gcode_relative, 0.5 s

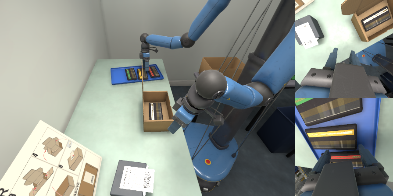R 429 -495 41, 2 21 -98, -8 -97 -21, 88. L 526 233 205, 19 -22 -96, -81 -59 -2, 39. Base. Camera 732 532 635, -23 -72 -65, -96 28 2

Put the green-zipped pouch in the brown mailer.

T1 G91 G1 X59.3 Y-1.4 Z16.9 A-7.5 B2.5 C43.4 S85.2
